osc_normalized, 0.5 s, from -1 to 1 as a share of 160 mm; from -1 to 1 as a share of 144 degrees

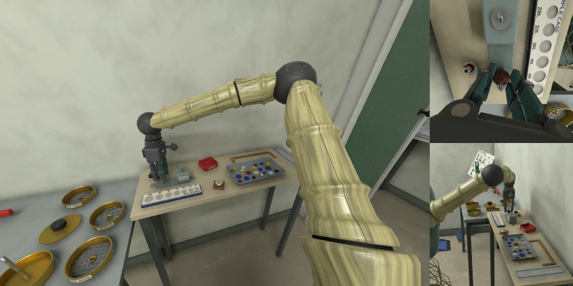R 684 -13 57, 0 0 -100, -92 39 0, 31. Camera 135 -36 465, 82 -35 -46, -39 -92 0

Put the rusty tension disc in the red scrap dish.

[0.026, -0.121, 0.347, 0.001, -0.001, -0.032, 0.54]
